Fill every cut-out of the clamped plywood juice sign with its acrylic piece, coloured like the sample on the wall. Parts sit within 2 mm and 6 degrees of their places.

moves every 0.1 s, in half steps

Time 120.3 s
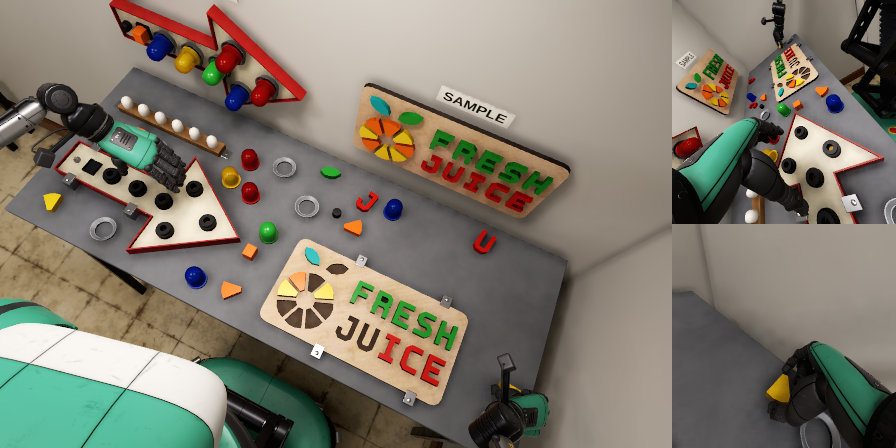C566 R606733264509594534599496485028t515517624i515576625m506544574r490540566l479539560e567637184 L416702364500600500404500528096t515512623i521394624m504394625r487393622l472396602e344650308

Rt500505500i500495500r500500499l500500499
Rt501511498i501490498m500500497r500500497l500500498
Rt502518496i502482496l501500497
R500490500t501518496m500500497r500500497
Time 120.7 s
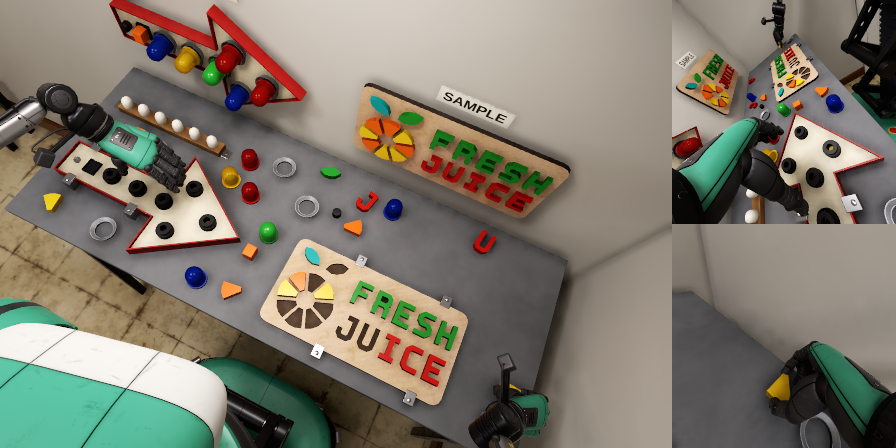C566 R606733264509594534599496485023t515521624i515573625m507544572r490540564l479539558e567637184 L416702364500600500404500528096t515512623i521394624m504394625r487393622l472396602e344650308

R500472500t501519496i502480495m500500497r500500497l501501497
R490462503498496499500m500500497r500500497
R477466508500488500500m500500497r500500497l500500498
R457472516500474500500t502520495m500500497r500500497l500500498
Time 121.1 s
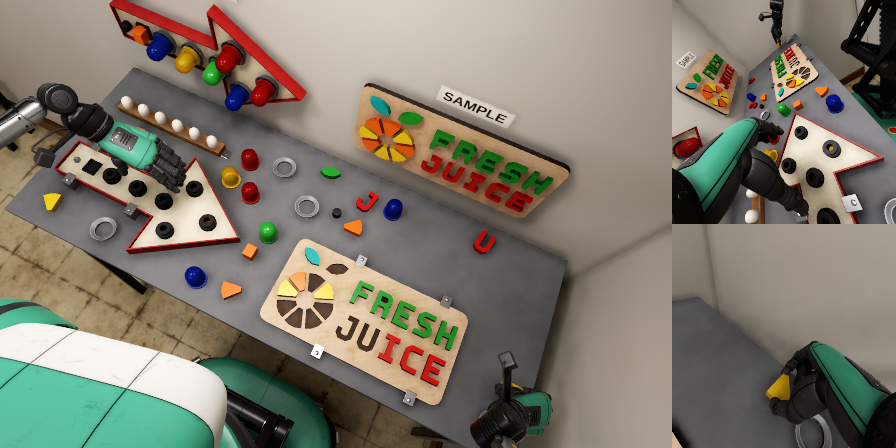C566 R604726265508594534599496489022t515521624i514572625m507544568r490540561l479540555e566632183 L416702364500600500404500528096t515512623i521394624m504394625r487393622l472396602e344650308

R431476524500460500500
R408482532500448500500m500500497r500501497l500501498
R394492537500438500500
R386498541499434502500
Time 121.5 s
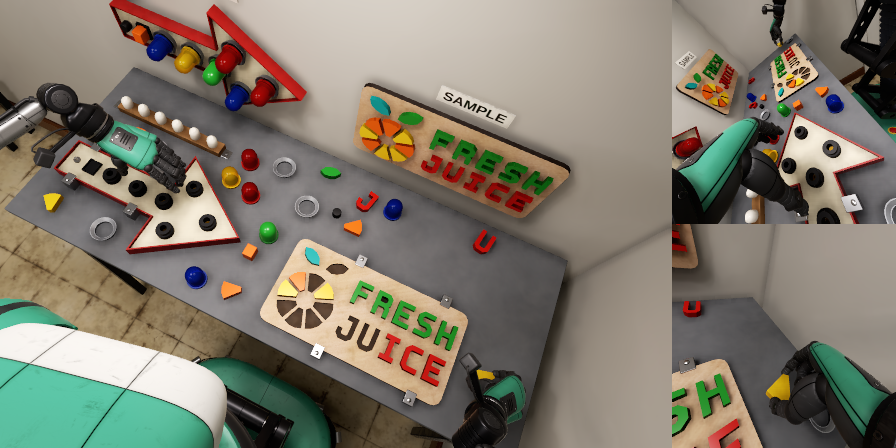C566 R586723271496594534597495524022t515521624i514572625m507544565r491541557l479540552e564627181 L416702364500600500404500528096t515512623i521394624m504394625r487393622l472396602e344650308

R385500543499434502500m500501498r499501499l500501499
R385500543502434501500
R385502543502432501500
R385500543500432503500t501519495r500502499
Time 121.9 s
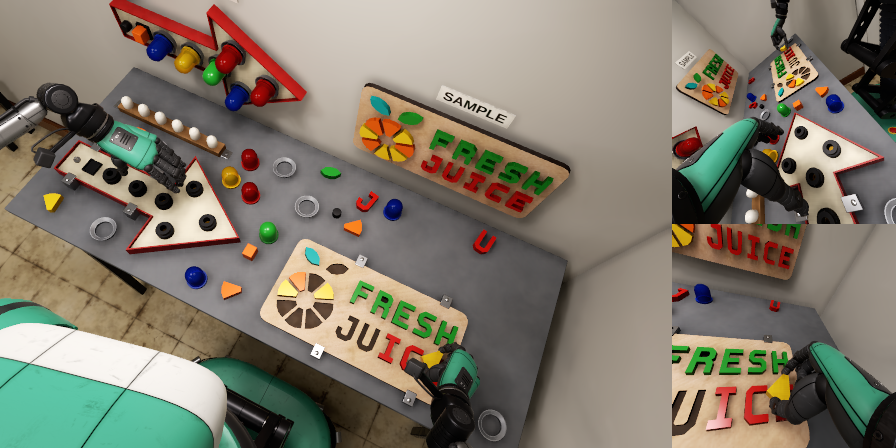C566 R561723280481594527574496567023t515521624i514572625m507545563r490542557l478541551e565629183 L416702364500600500404500528096t515512623i521394624m504394625r487393622l472396602e344650308

R385500543499434502500
R384500544500434500500
R384500544502434501500
R387500544502434501500
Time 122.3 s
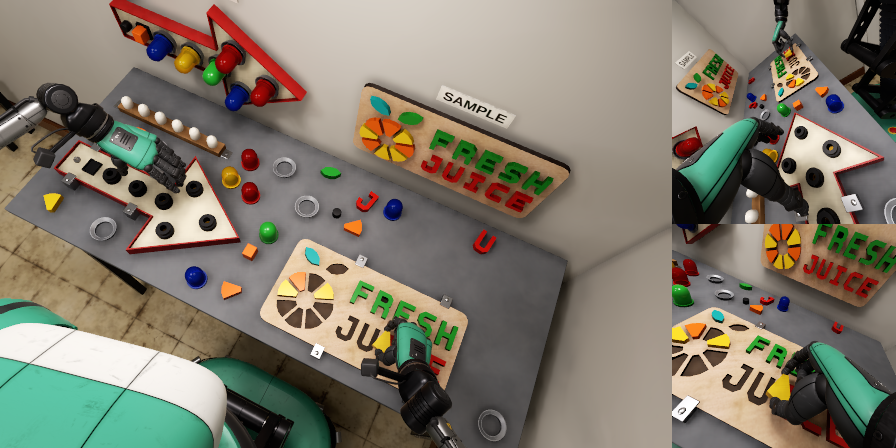C566 R536724289471594514535497594023t515521624i514572625m507545563r490543556l478541551e569641188 L416702364500600500404500528096t515512623i521394624m504394625r487393622l472396602e344650308

R387500544499434502500
R390504543500436500500e493620557
R396514538500438500500
R413520531500448500500
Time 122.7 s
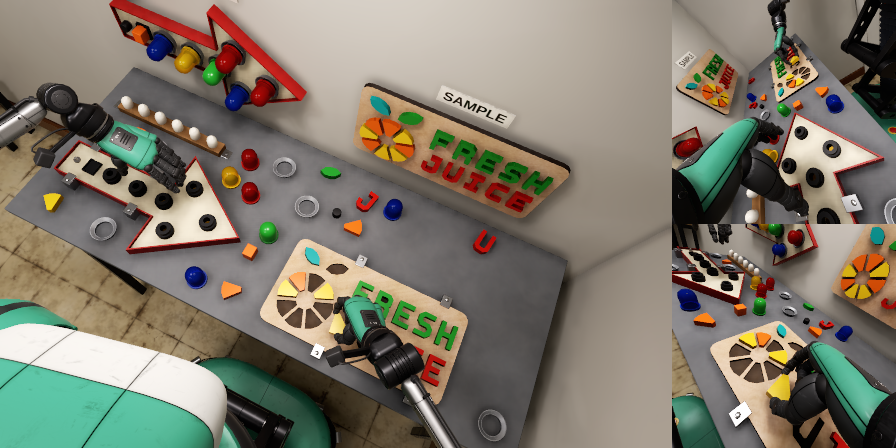C566 R513725298467594498489498599023t515521624i514572625m507545563r490543556l478541551e568666199 L416702364500600500404500528096t515512623i521394624m504394625r487393622l472396602e344650308

R434518523502462501500
R457510516502476501500
R475504507500486500500
R488500503500492500500
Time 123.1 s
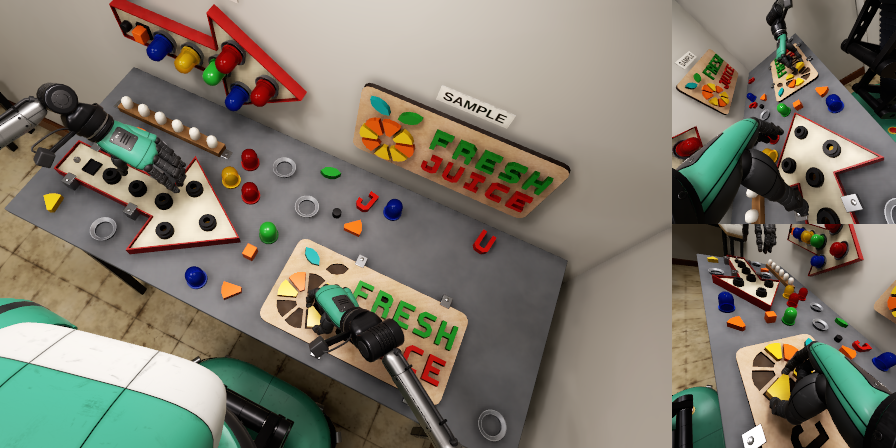C566 R502728301468594491469498595023t515521624i514572625m507545563r490543556l478541551e565676208 L416702364500600500404500528096t515512623i521394624m504394625r487393622l472396602e344650308

hold
hold
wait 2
Rt500519496
hold
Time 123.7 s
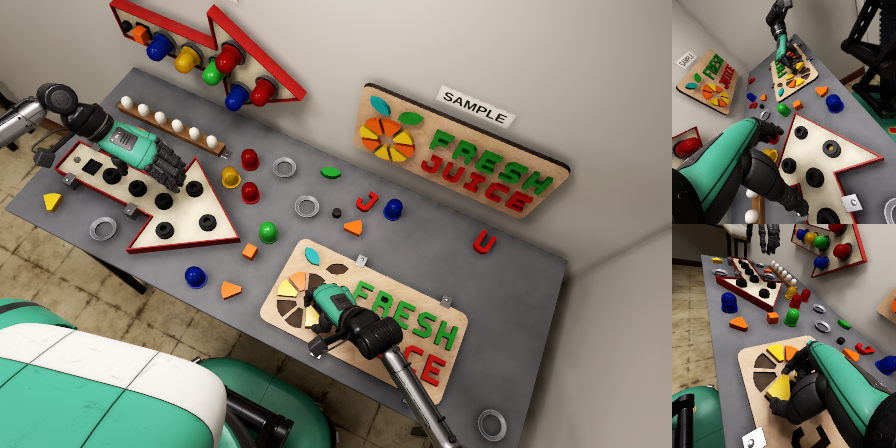C566 R502728302468594491467498595023t515521624i514572625m507545563r490543556l478541551e565676208 L416702364500600500404500528096t515512623i521394624m504394625r487393622l472396602e344650308

hold
R501504498492500497500
R501510498484500495500
R500510500482500494500
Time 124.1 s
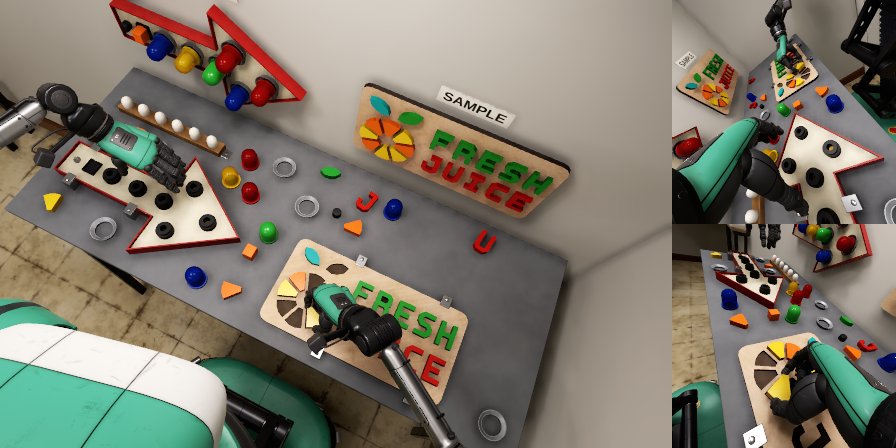C566 R502729301469594486468504595023t513521624i514572625m507545563r490543556l478541551e564677210 L416702364500600500404500528096t515512623i521394624m504394625r487393622l472396602e344650308

R499508502485500494500
R499508502
R499506502
R498504503502500501500
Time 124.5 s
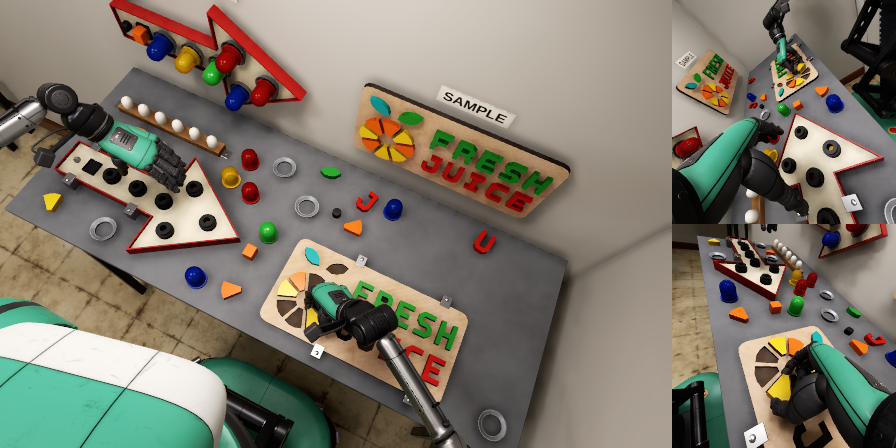C566 R502731301472594479468511594023t513521624i514572625m507545563r490543556l478541551e563679213 L416702364500600500404500528096t515512623i521394624m504394625r487393622l472396602e344650308

R498500506503500502500
R500500503511500505500
R501502498518500506500
R504502495518500506500
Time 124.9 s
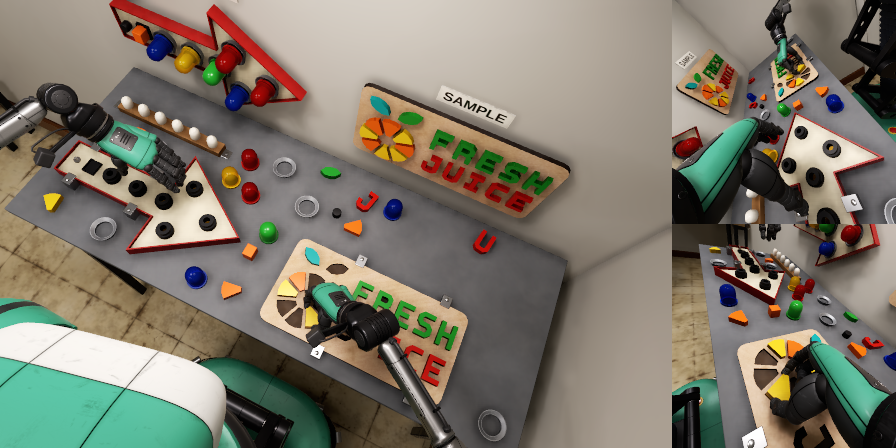C566 R501731302469594486467503595023t514521624i514572625m507545563r490543556l478541551e564678211 L416702365500600500404500528096t515512623i521394624m504394625r487393622l472396602e344650308

R504502495512500504500
R502502497506500502500
hold
hold
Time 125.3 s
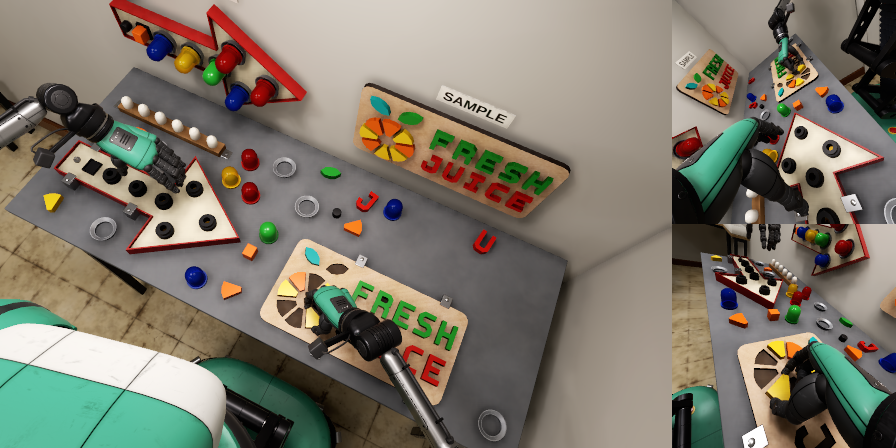C566 R502731302467594491467497594023t514521624i514572625m507545563r490543556l478541551e564677208 L416702364500600500404500528096t515512623i521394624m504394625r487393622l472396602e344650308

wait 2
R500500500t501510498i502490498
Rt500499500i500499500
Ri500501500
Rt500499500i500501500
Rt500498500i500502500
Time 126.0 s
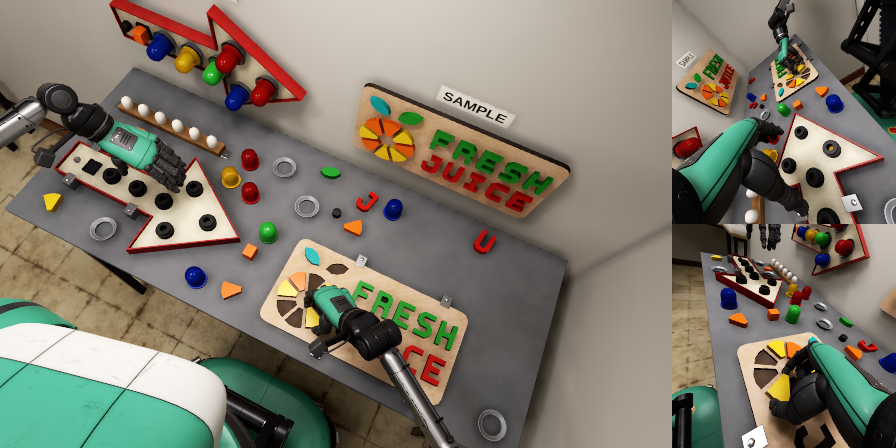C566 R502731302467594491467497594026t515519624i514574625m507545563r490543556l478541551e564677208 L416702364500600500404500528096t515512623i521394624m504394625r487393622l472396602e344650308

Rt500497500i500502500
R500496500t500491500i500509500m500499504r500498504l500500502
R500490500t500484500i500513500m500499506r500499503l500499503
R500476500t500488500i500510500m500500506r500498507l501498506
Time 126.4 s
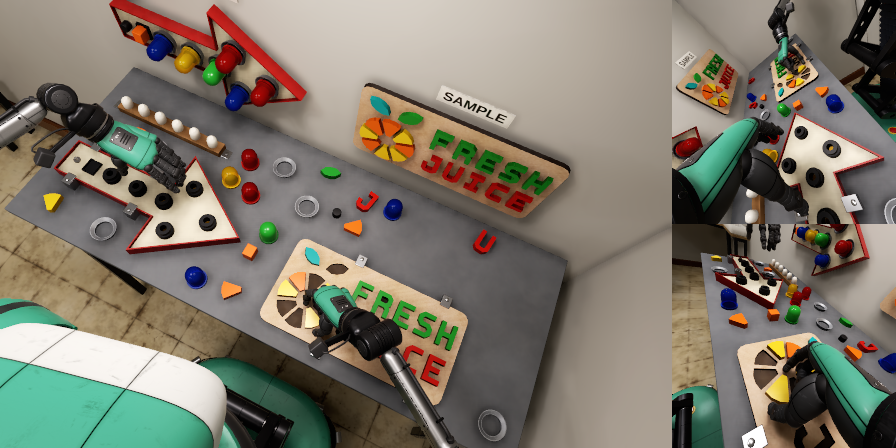C566 R502730302467594491467497594038t514510624i514583625m507544566r490542559l478541553e564677208 L416702364500600500404500528096t515512623i521394624m504394625r487393622l472396602e344650308

R502464501t500495500m500500506
R506466512501504496500m500500505r500500504l500500503
R512478528502512494500m500499504r500500502l500500502
R520488551503522490500r500500502l500500502
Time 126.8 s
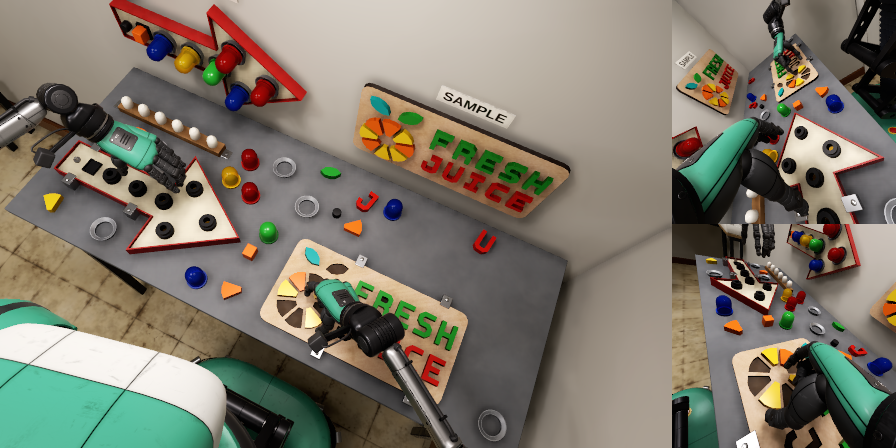C566 R503724304469595493471497596045t515505624i514587625m507544573r490541564l478540558e565676209 L416702364500600500404500528096t515512623i521394624m504394625r487393622l472396602e344650308

R530492574503530485500
R539496593502536480500
R542498602502540477500i501500500r500499501
R544498606500544476500
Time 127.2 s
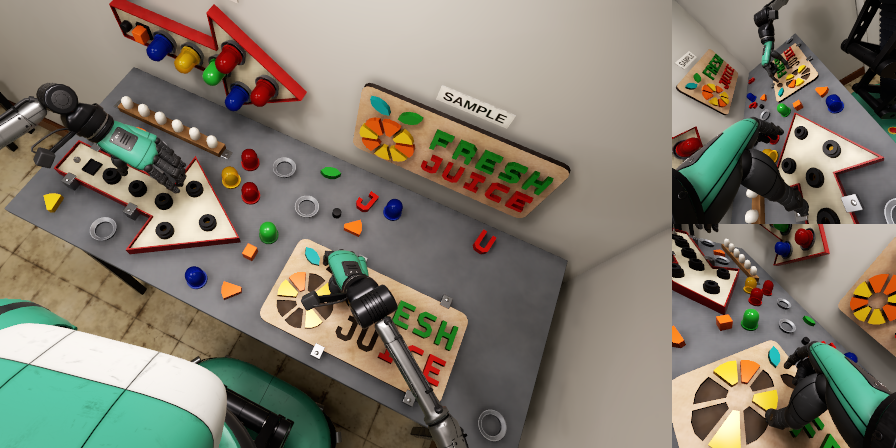C566 R511723323481598501495498600045t515505624i515587625m507543574r490541566l479539559e560683222 L416702364500600500404500528096t515512623i521394624m504394625r487393622l472396602e344650308

R544498606499544477500
R543500608498544476500e459512601
R545500609495544476500
R546500610495544476500
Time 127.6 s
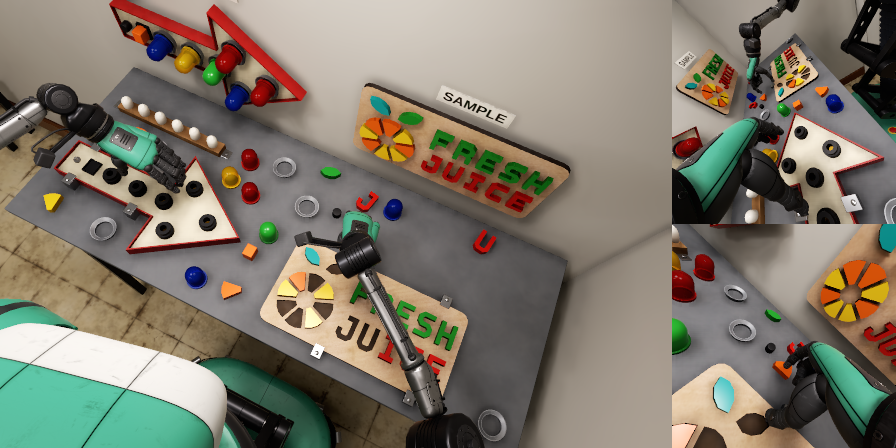C566 R521723345497600501527499596045t515505624i515587625m507543574r490540566l479539559e552686243 L416702364500600500404500528096t515512623i521394624m504394625r487393622l472396602e344650308

R545502609494542478500
R540510601492540480500
R536518590491536481500
R528518570493528485500
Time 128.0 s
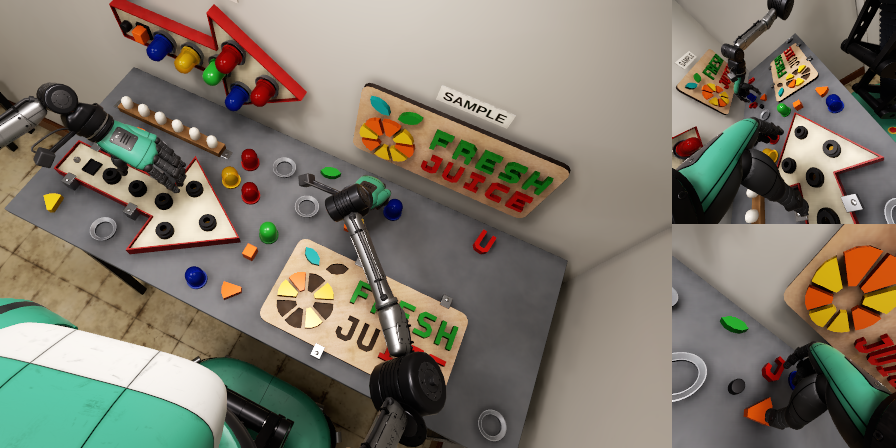C566 R531725366510599494553500585045t515505624i515587625m507543574r490540566l479539559e537681265 L416702365500600500404500528096t515512623i521394624m504394625r487393622l472396602e344650308

R521512550495520489500
R513508529497512493500
R508504516498506496500
hold
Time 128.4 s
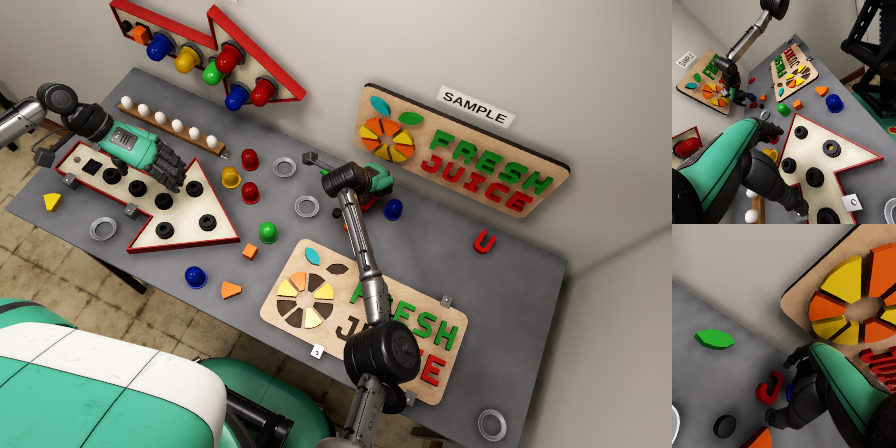C566 R534727373514598489562500579045t515505624i515587625m507543574r490540566l479539559e528676274 L416702364500600500404500528096t515512623i521394624m504394625r487393622l472396602e344650308

hold
hold
hold
hold
R497506500504500498500
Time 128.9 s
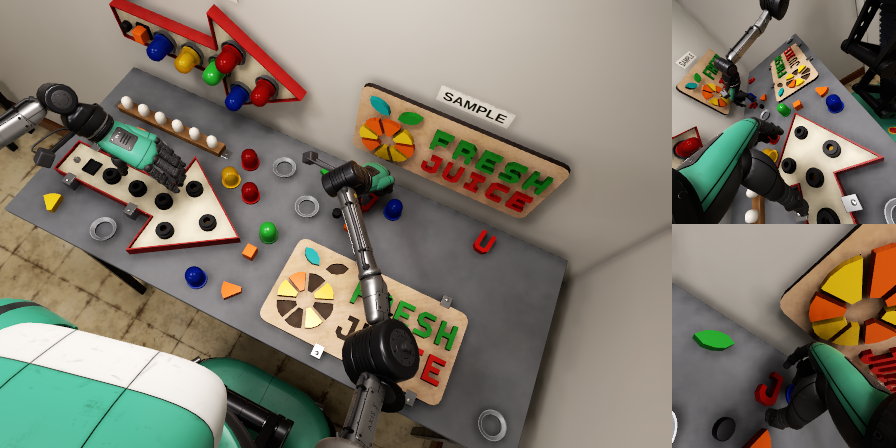C566 R534727373514598489562500579045t515505624i515587625m507543574r490540566l479539559e528676274 L416702364500600500404500528096t515512623i521394624m504394625r487393622l472396602e344650308

R496516499504498498500
R497522498
R500522500501500498500
R500516500
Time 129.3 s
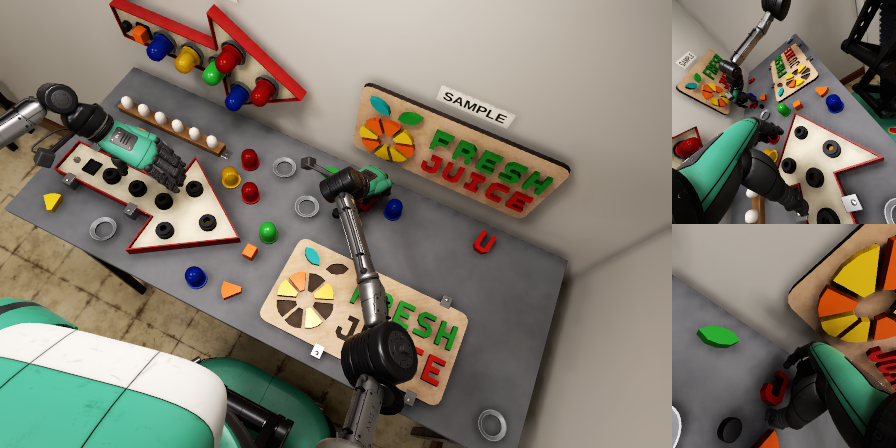C566 R534731373516598491561497579045t515505624i515587625m507543574r490540566l479539559e527677273 L416702364500600500404500528096t515512623i521394624m504394625r487393622l472396602e344650308

R500510500
R500506500
hold
hold
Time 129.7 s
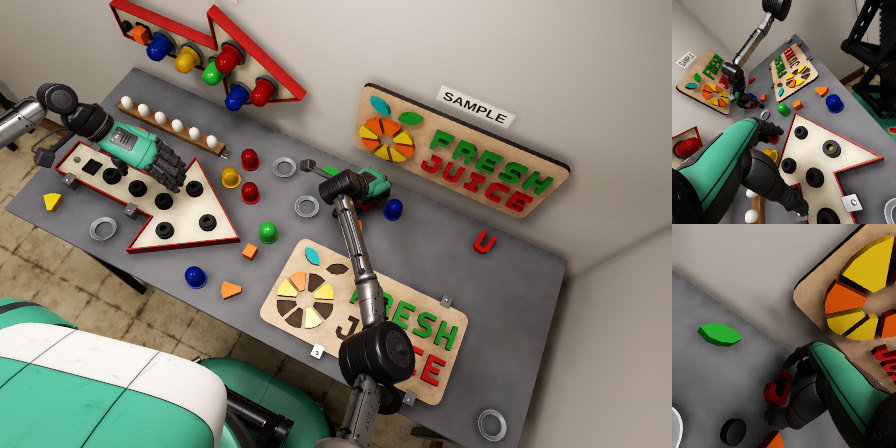C566 R534732373516598491561497579045t515505624i515587625m507543574r490540566l479539559e527678273 L416702364500600500404500528096t515512623i521394624m504394625r487393622l472396602e344650308

hold
Rt501505500i500494500
Rt501511500i500488500
Rt500512500
Rt500504500i500495500
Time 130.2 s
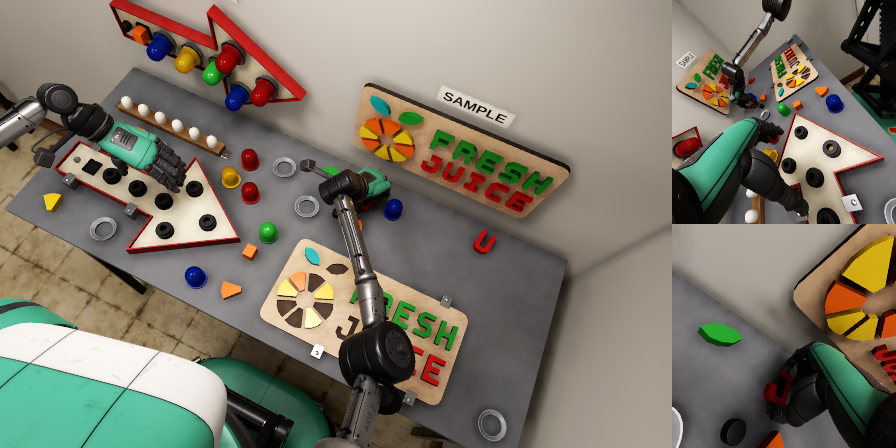C566 R534732373516598491561497579033t515513624i515579625m507543574r490540566l479539559e527678273 L416702364500600500404500528096t515512623i521394624m504394625r487393622l472396602e344650308

Rt500502500i500496500
Rt501511499i501486498m500500498r500501498l500500498
Rt501521497i502478496m500500497r500500497
Rt502524496i503477495m500500497r500500497l501500497
R500488500t502527495i503475494m500500497r500500497
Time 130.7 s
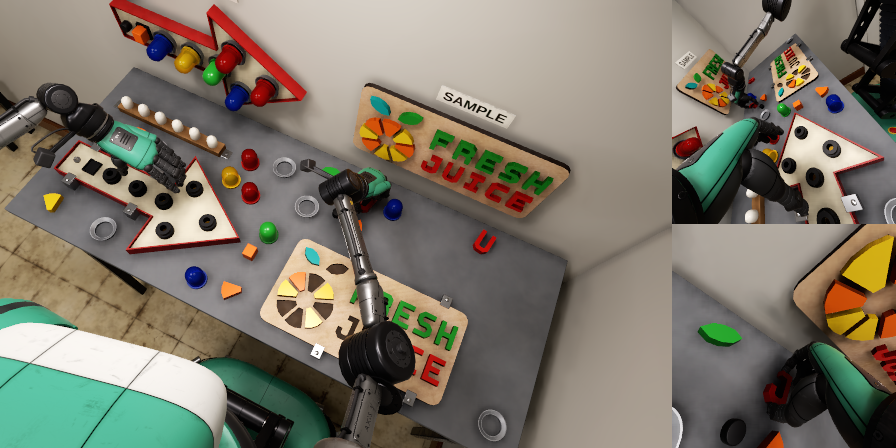C566 R534732373516598491561497579031t515513624i516577625m507543571r490540563l479539557e527678273 L416702364500600500404500528096t515512623i521394624m504394625r487393622l472396602e344650308

R500470500m500500497r500500497l501501498
R499462492m500500497r500500497l500500498e524492495
R496466478500498500500t502526495m500500497r500500497l500500498e533500482
R494474454499496502500
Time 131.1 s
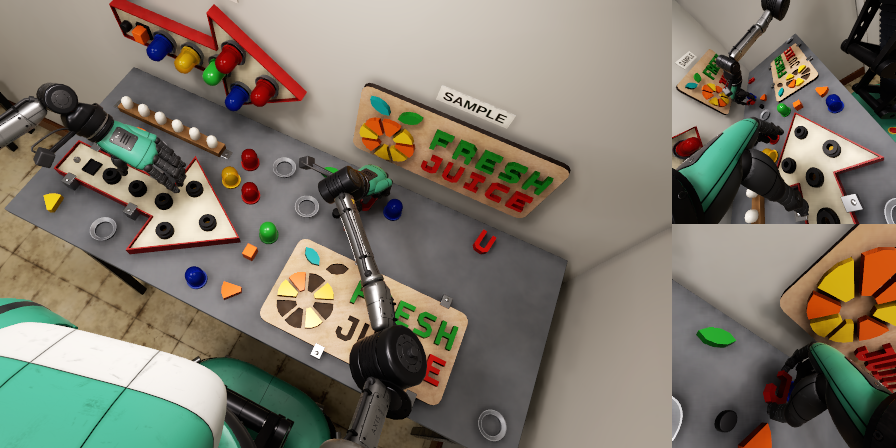C566 R533725370516598492560497580031t515514624i516577625m507543567r490540560l479540554e531677272 L416702365500600500404500528096t515512623i521394624m504394625r487393622l472396602e344650308

R489478430499494502500t502524495i502476494m500500497r500501497l500501498
R485486408500494500500
R483494394500492500500t502523496i502477495m500501498l500501498
R483498387497492500500i502478495m500501498r499501499e557526418
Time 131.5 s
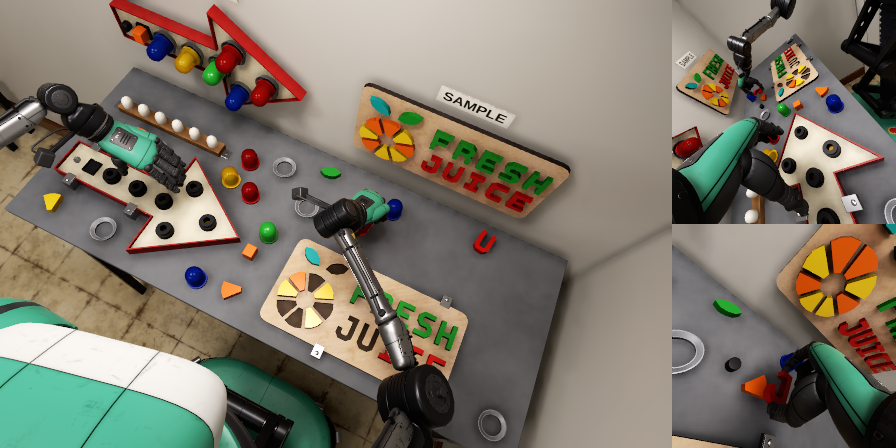C566 R530723351516598494556496583032t515514624i515577625m507544564r490541557l478541552e542684257 L416702364500600500404500528096t515512623i521394624m504394625r487393622l472396602e344650308

R483500384497492500500t501522496l500501499e553518417
R481502383497492500500t501521497i502479496m500501499r499501499l500501499e548512416
R481502383497492500500t501520497i503480496r500501499
R482502385497492500500i503481496r500502499
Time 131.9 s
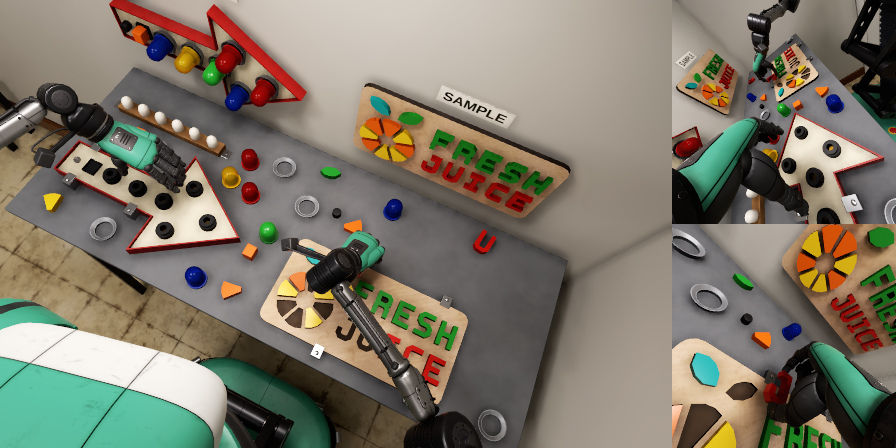C566 R526723327517598494551496586032t515513624i515577625m507545563r490542556l478542551e552687240 L416702364500600500404500528096t515512623i521394624m504394625r487393622l472396602e344650308

R482502385499492502500t501519497
R484506389497492500500
R482516398497492500500t501521497i502480496
R485522415497492500500e521482436
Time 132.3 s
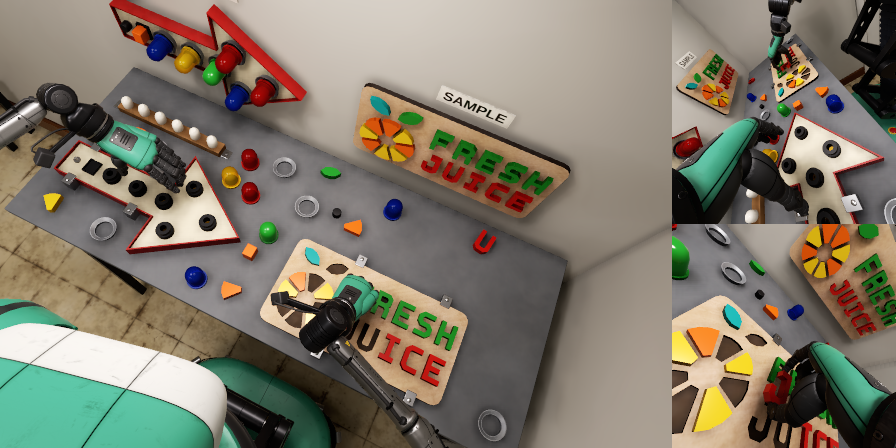C566 R522725305517598495546496589032t515513624i515576625m507545563r490543556l478542551e558686222 L416702364500600500404500528096t515512623i521394624m504394625r487393622l472396602e344650308

R490518436
R493510458499498502500
R496506475499498502500
R498502489
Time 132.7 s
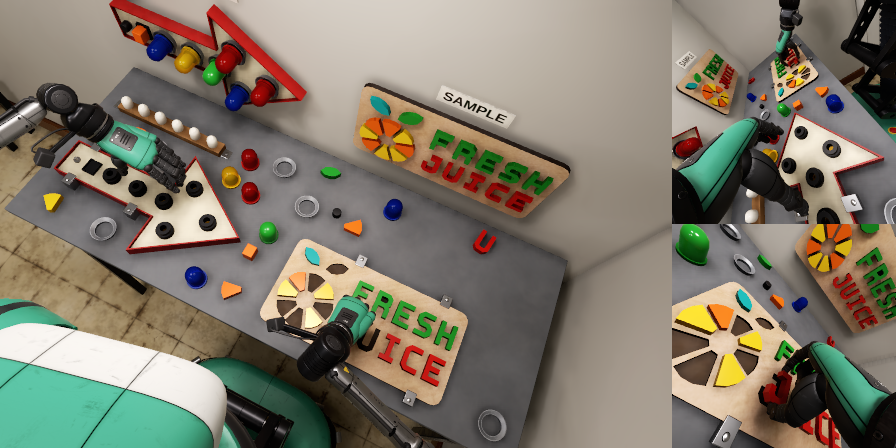C566 R521727297517598495544497590033t515513624i515576625m507545563r490543556l478542551e561683214 L416702364500600500404500528096t515512623i521394624m504394625r487393622l472396602e344650308

hold
hold
hold
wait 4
R500506500
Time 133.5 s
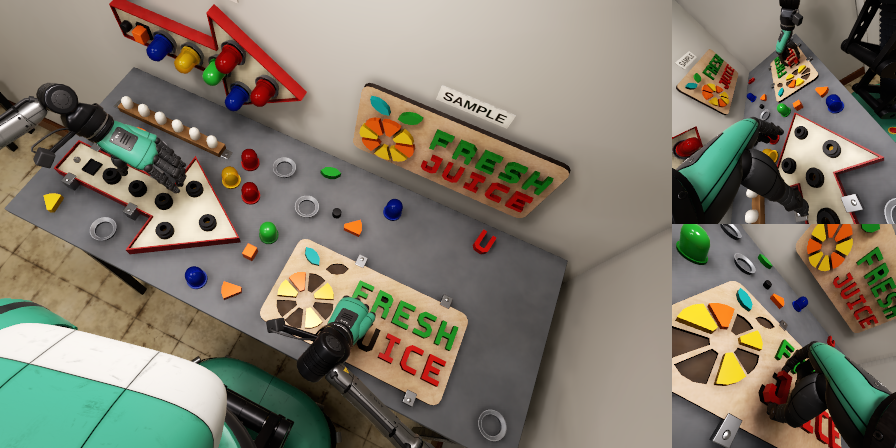C566 R521727297517598495544497590033t515513624i515576625m507545563r490543556l478542551e561683214 L416702364500600500404500528096t515512623i521394624m504394625r487393622l472396602e344650308

R500512503
R500512503
R499510502
R500508500
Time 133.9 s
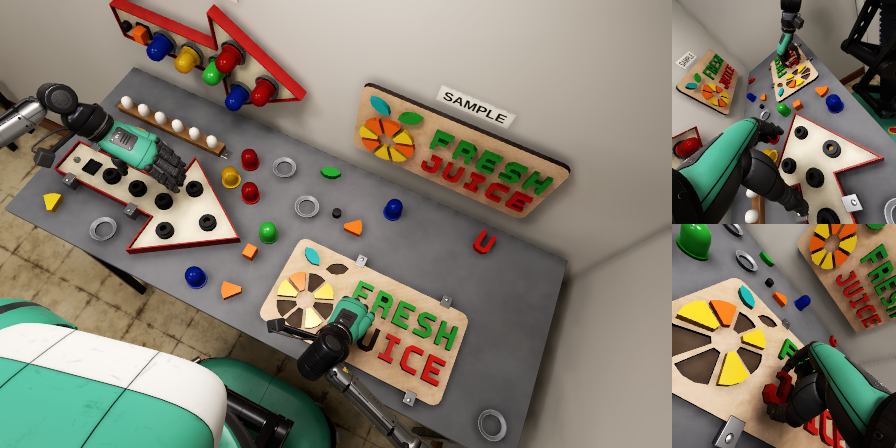C566 R521730297517598495544497590033t515513624i515576625m507545563r490543556l478542551e560684214 L416702364500600500404500528096t515512623i521394624m504394625r487393622l472396602e344650308

R500506500
R500504500
hold
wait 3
Lm500501500
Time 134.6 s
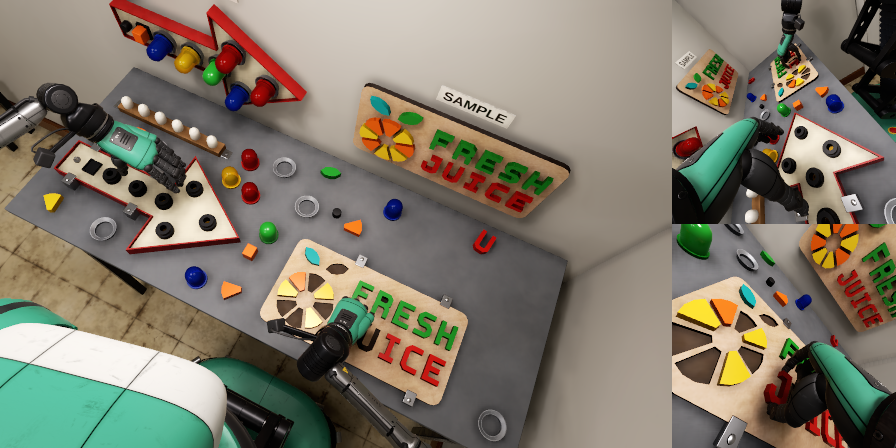C566 R521731297517598495544497590032t515513624i515576625m507545563r490543556l478542551e560684214 L416702364500600500404500528096t515512623i521394624m504394625r487393622l472396602e344650308

Li498500500m500515500r500508501l500501501
Li496500500m500547485r500538496l502520507
Li495500500m501555465r502563471l505552498
Lm502541453r502553450l507562471
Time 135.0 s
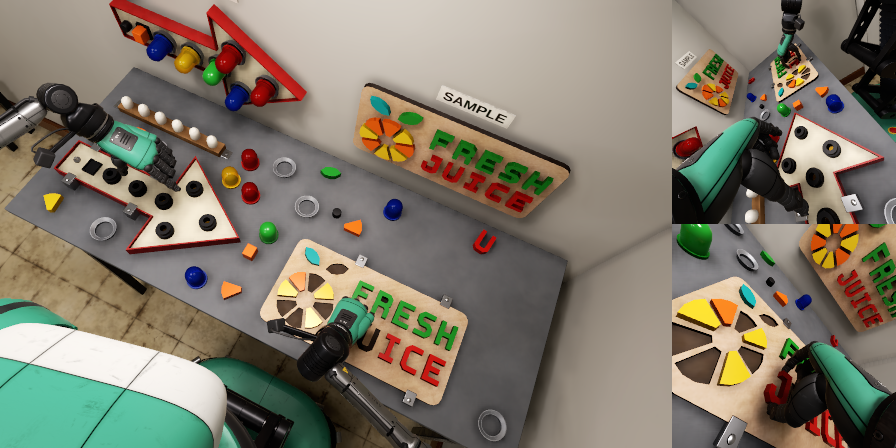C566 R521731297517598495544497590032t515513624i515576625m507545563r490543556l478542551e560684214 L416702364500600500404500528076t515512623i517395624m505447600r488448605l475436607e344650308

Li498500500m502517465r502525452l505540452
Lr501504474l502513463
Ll500500483
Lr500500498
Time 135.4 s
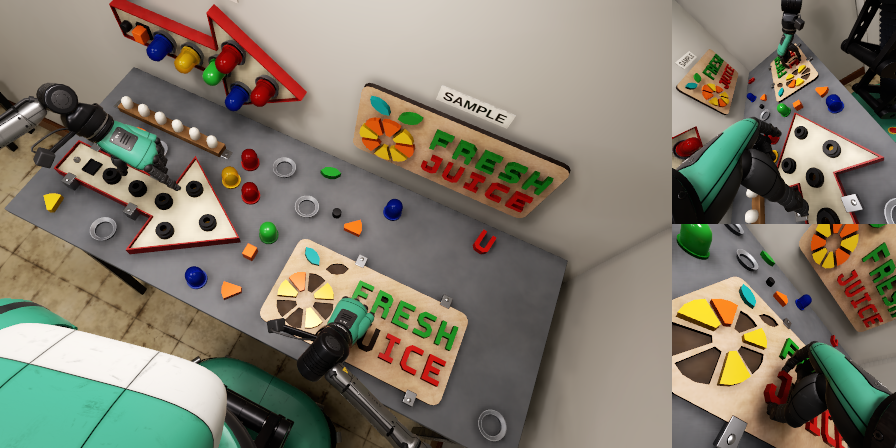C566 R521731297517598495544497590032t515513624i515576625m507545563r490543556l478542551e560684214 L416702364500600500404500528072t515512623i515394624m506457575r490460568l478462562e344650308

Rt500511499i501490499 L494502501500494500500t500495501i500505501m500500499r500500498l500499497
R501500498t499500500i500499500 L483506500500486500500t500489502i500511502
Rt500499500i500501500 L464512499500472500500t500488501i500512501
Rt500498500i500501500 L444520499500454500500t500487500i500513500
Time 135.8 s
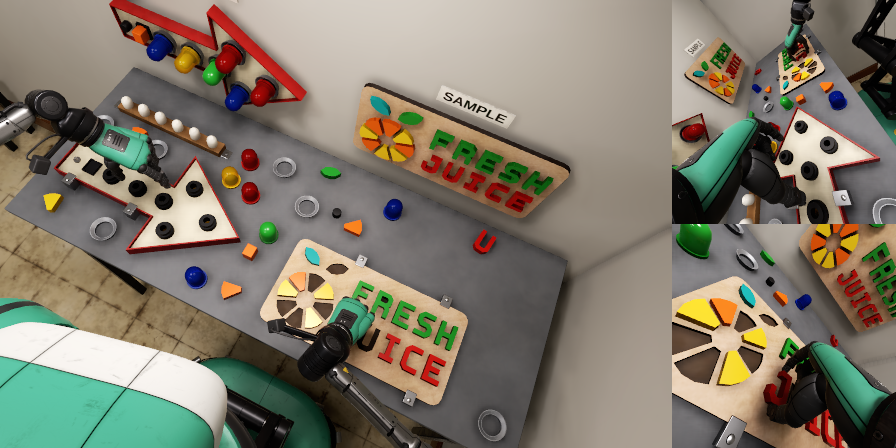C566 R521731297517598495544497590035t515512624i515578625m507545563r490543556l478542551e560684213 L411704365500600500401500513054t515501625i515407626m506456574r490460566l478461559e341646305

Rt500498500i500502500 L427528499500440500500t500490500i500511500l501500500
Rt500497500i500502500 L416532501500430500500t500490500i500505500e473420438
R500498500t500493500i500508500m500499504r500498504l500498503 L408534500500426500500t500495500i500505500
R500494500m500499506r500499503l500499503 L408534500500424500500t500496500
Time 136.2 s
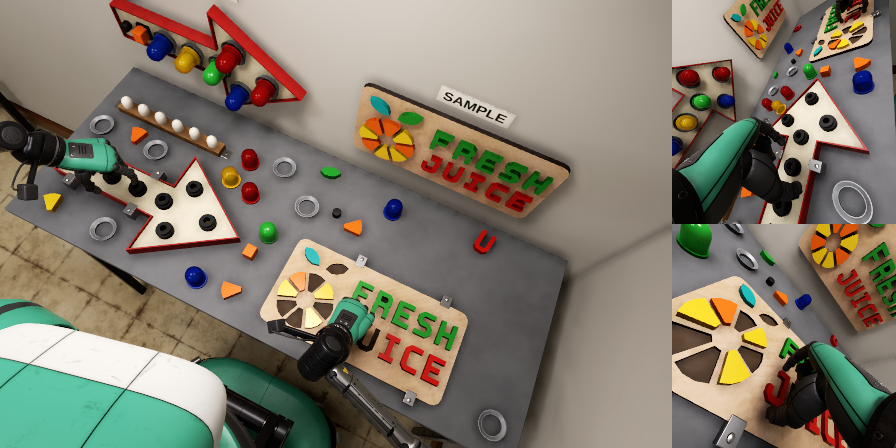C566 R521731297517598495544497590043t515507625i515584626m507544565r490542558l478541552e560684213 L393711365500600500407500463039t515490625i516416625m506456574r490460566l479461559e335630293

R500484500t500497500m500500506r500498507l501498506 L408536500500424500500i500504500
R500470500t500501500m500500506r500500504l501500503 L408536500500426500500t500488499i500512499m500500498r500500498l500500498
R506464502500496500500m500500505r500500504l500500503 L407528502500426500500t499500500i500502500m499500500r500499500l500501500
R516470505500490503500m500499504r500500502l500500502 L408516500500426500500t500502500i500497500m500500501r500500501l500500501
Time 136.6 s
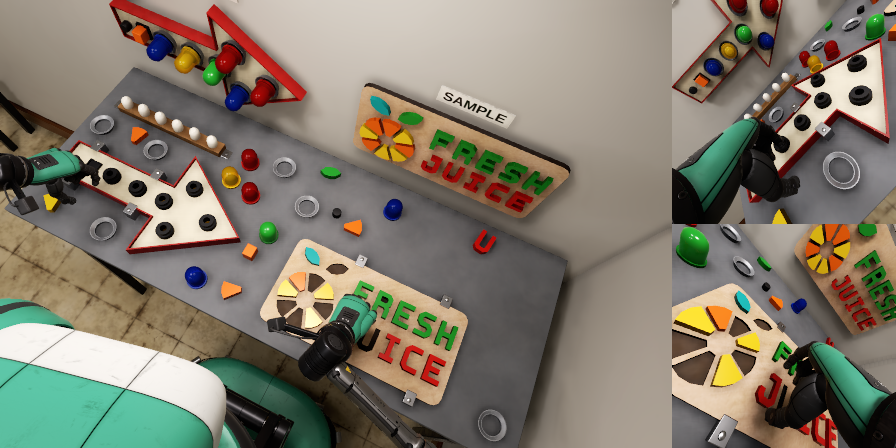C566 R522725297517598495542497591044t515506625i515587626m507544573r490542563l478540557e561682214 L373718365500600499440500420031t515485624i515423625m506457574r490460565l479461559e335619285

R537476510501480506500r500500502 L410506501500426503500t500505500m500500501r500500501
R559470513500468507500 L411500500500424503500
R581460517501456508500r500499501l501500501 L420508501500432500500
R592454520500450510500r500499501 L434522502500444500500
